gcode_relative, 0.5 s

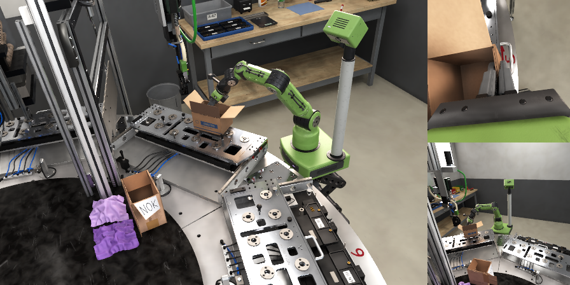R 422 -268 97, 38 -45 -81, -76 -65 0, 9. Camera 898 1329 1102, -23 -77 -60, -93 35 -9

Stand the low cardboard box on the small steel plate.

G91 G1 X-30.9 Y80.2 Z34.3 A0.2 B0.2 C13.1 S0.1
